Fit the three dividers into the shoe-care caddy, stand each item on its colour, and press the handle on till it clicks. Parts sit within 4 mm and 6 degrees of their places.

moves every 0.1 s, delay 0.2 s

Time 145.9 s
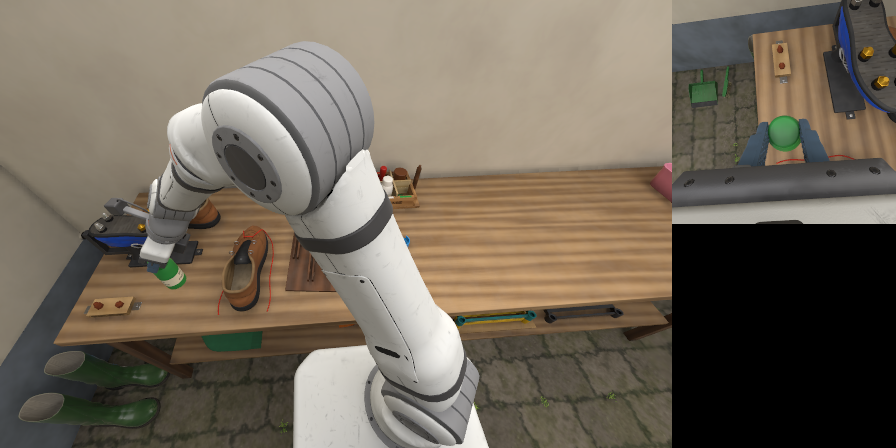C550 R397630340444583498496500600035e494525301 E495550

R551498534500512500500
R552501534500512500500
R552501534500512500500
R553501535501512500500
R552501535501512500500
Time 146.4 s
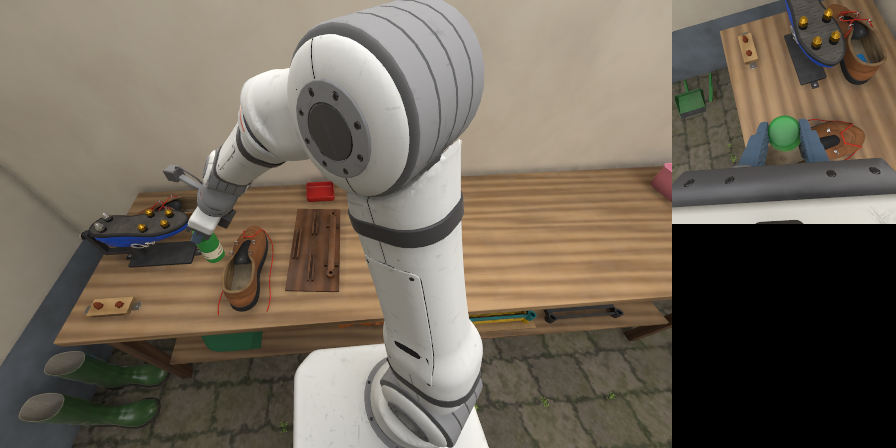C550 R421625356444583508515500599035e508520300 E495550

R552501535500512499500
R552501534500512499500
R553500535500512500500
R553500534501512500500
R553501535500512500500
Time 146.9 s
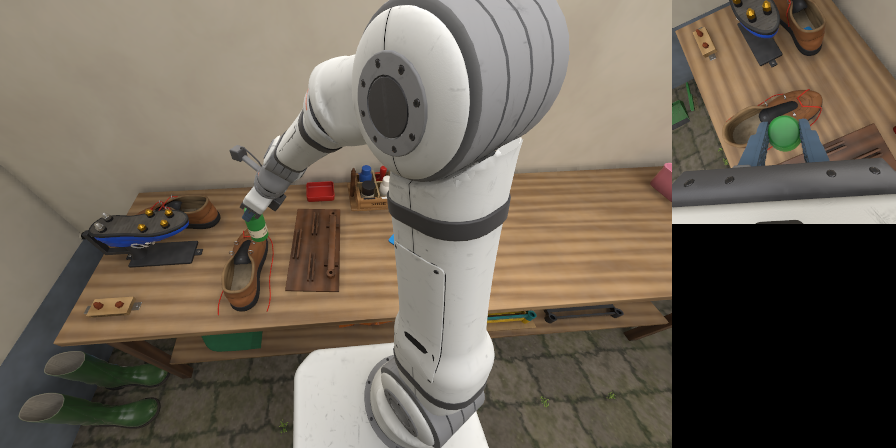C550 R447625374447583519534500594035e518518301 E495550

R552501534500512499500
R552501535500512499500
R552501534501512500500
R553501534501512500500
R553500535500512500500
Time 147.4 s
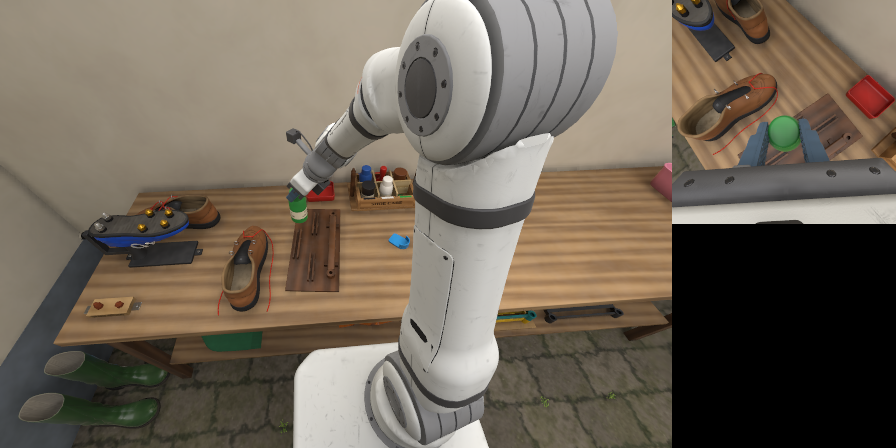C550 R474625391452583530553500585035e525518304 E495550

R553500535500512499500
R552500534500512500500
R553500533500512500500
R553500534500512500500
R553501534501512499500
